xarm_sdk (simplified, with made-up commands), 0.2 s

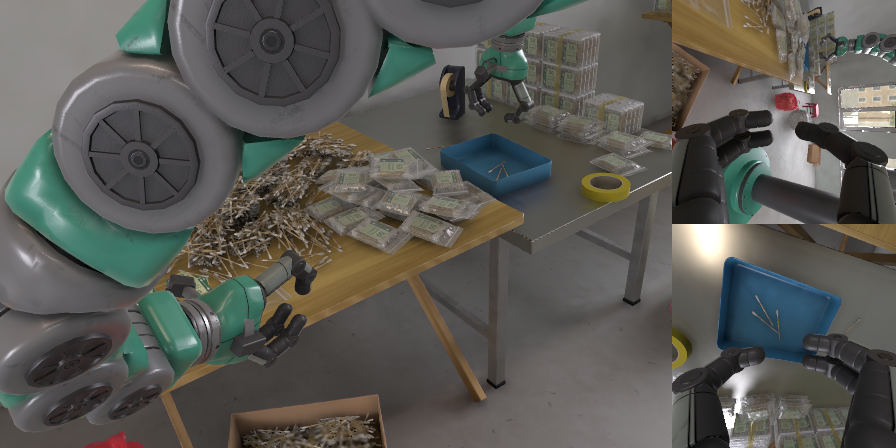R 827 -364 573, 16 -4 -99, 99 -1 16, 36, tips 0 -27 129, 12 26 131, -12 26 131. L 666 317 623, 11 -91 -41, -23 -42 88, 21, tips 0 20 130, 12 -19 130, -12 -18 131. Camera 236 640 1029, 64 -58 -50, -72 -69 -12
right.set_servo_cartesian([826.6, -363.5, 572.7, 171.0, 2.0, 88.8])
right.set_gripper_position(245)
right.move_thumb(0.0, -27.5, 129.4)
right.move_index(11.5, 26.1, 130.5)
right.move_middle(-11.5, 25.9, 130.7)
left.set_servo_cartesian([666.2, 316.7, 623.5, 114.9, -14.9, 0.1])
left.set_gripper_position(143)
left.move_thumb(0.0, 20.0, 129.8)
left.move_index(11.5, -18.8, 130.4)
left.move_middle(-11.5, -18.1, 130.5)

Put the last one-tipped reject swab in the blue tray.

finish()
